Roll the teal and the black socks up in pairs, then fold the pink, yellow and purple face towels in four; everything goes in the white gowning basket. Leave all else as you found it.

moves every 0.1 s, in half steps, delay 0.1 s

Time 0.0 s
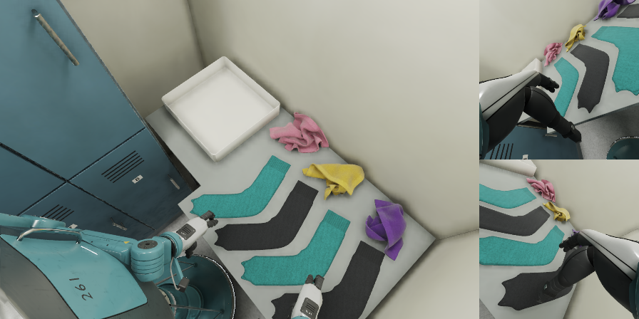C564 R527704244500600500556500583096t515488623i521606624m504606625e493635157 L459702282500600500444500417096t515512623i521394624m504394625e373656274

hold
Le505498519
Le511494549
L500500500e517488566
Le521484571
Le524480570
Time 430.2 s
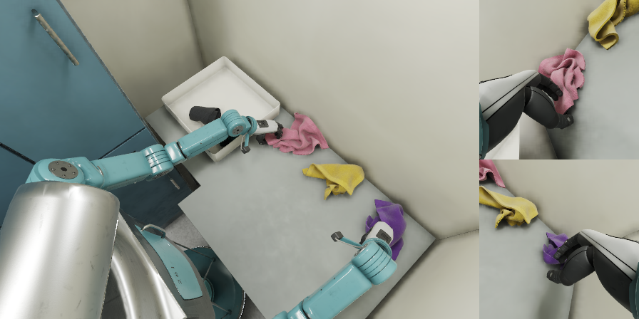C564 R579713283500600500576500565029t515525624i521569625m504569625e513694223 L513735381513599506409515461046t515484624i521423625m504423625e421690336

Li500504500m500505500
Lt500496500i500504500m500505500
Lt500496500i500504500m500505500
Lt500496500i500504500m500505500
Lt500496500i500504500m500505500
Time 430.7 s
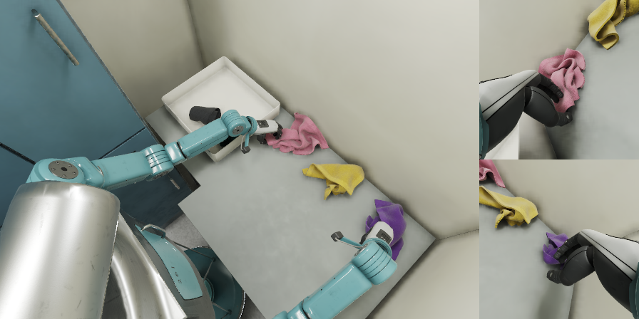C564 R579713283500600500576500565029t515525624i521569625m504569625e513694223 L513735381514599506409515461034t515478624i521428625m504430625e421690336

L498508499t500496500i500504500m500505500
Lt500496500i500504500m500505500
L498510499t500496500i500504500m500506500
Lt500496500i500504500m500506500
Lt500496500i500504500m500506499
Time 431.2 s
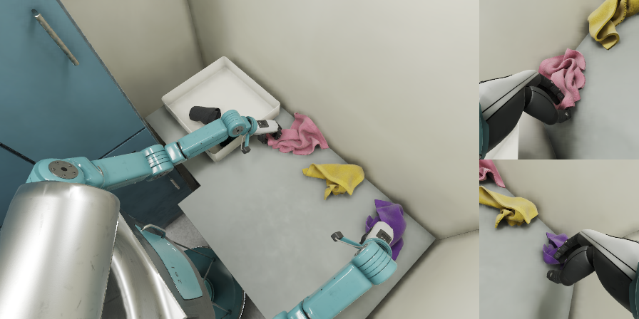C564 R579713283500600500576500565029t515525624i521569625m504569625e513694223 L513735381514599506409516461023t515472624i521432625m504435626e421690336

Lt500496500i500504500m500506499
Lt500496500i500504500m500506499
Lt499496500i500504500
Lt499496500i500504500m500505500
Lt500495500i500505500m500505500
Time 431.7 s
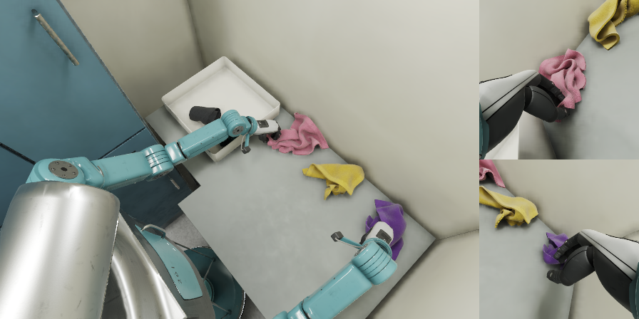C564 R579713283500600500576500565029t515525624i521569625m504569625e513694223 L513735381514599506409516461013t515467625i521437625m504441626e421690336

L496510498t500495500i500505500m500506500
Lt500494500i500505500m500507499
Lt500494500i500506500m500507499
Lt501493499i500507499m500505499
Lt501491499i500502499m500502499
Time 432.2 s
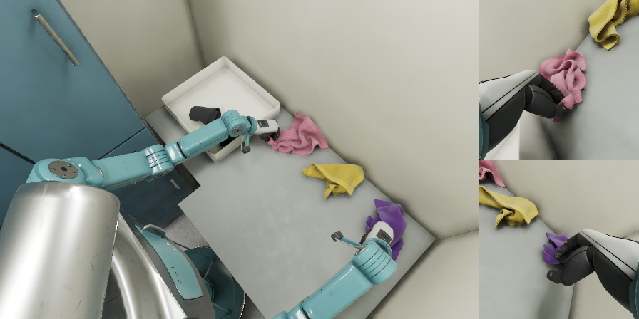C564 R579713283500600500576500565029t515525624i521569625m504569625e513694223 L513735381514599506409516461004t514463626i521442626m504446627e421690336

L496510500t502488496i500507497m501505497
Lt503478491i499514494m501509495
Lt504470485i499521491m501513493
L496510498t504470486
hold
Lt503471486
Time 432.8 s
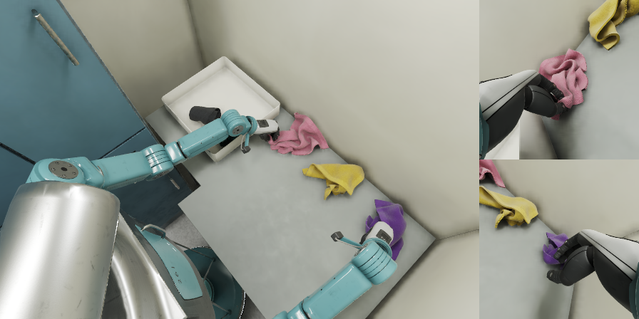C564 R579713283500600500576500565029t515525624i521569625m504569625e513694223 L513735381514599506409515461000t516459625i522445625m503447626e421690336

hold
L499510497
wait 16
L499498497
L498492495
L494480493501500498500
L495464491
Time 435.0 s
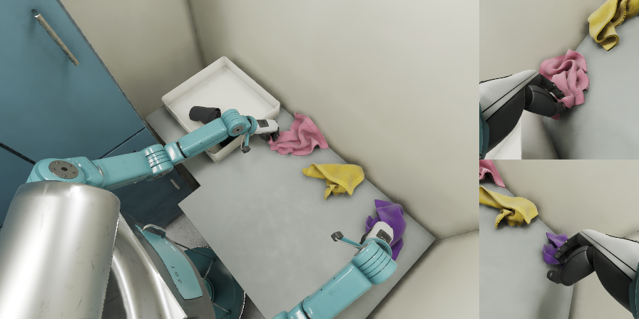C564 R579713283500600500576500565029t515525624i521569625m504569625e513694223 L513734381513599506409515461000t516459625i523445625m503448625e420690336

L494452489500500496500m502511495
L497446488500498496500
L495446487502498495500
L495444487502498495500
L494446484503498493500
